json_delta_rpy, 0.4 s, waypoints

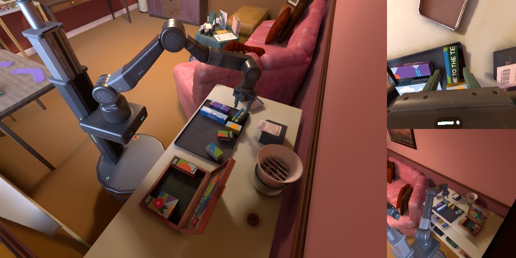R 722 208 86, 0 0 -100, 95 -32 0, 56. Base. Camera 722 -572 768, -22 62 -76, 94 33 0

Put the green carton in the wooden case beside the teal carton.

{"arm": {"position": {"x": 0.8, "y": -3.6, "z": -43.4}}, "base": {"forward": 0.1, "left": -0.2, "turn_left": 0.0}}
